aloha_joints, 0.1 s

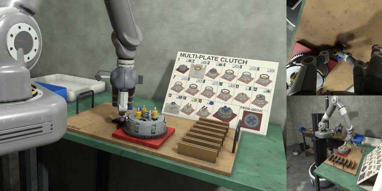R joints -24 28 -5 121 -3 36 -47, 485 156 47, 0 1 -100, 61 79 1, 13, tips 0 -16 176, 30 116 164, 0 21 178, -30 117 163. Torso joints 781. Camera -69 -545 360, 66 71 -25, 74 -66 7
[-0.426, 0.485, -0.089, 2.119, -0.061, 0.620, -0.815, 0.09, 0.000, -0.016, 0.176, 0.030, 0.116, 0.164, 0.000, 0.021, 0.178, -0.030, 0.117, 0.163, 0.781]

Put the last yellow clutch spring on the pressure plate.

[-0.431, 0.405, -0.109, 2.118, -0.096, 0.716, -0.809, 0.00, 0.000, -0.011, 0.174, 0.030, 0.111, 0.168, 0.000, 0.013, 0.176, -0.030, 0.111, 0.167, 0.782]
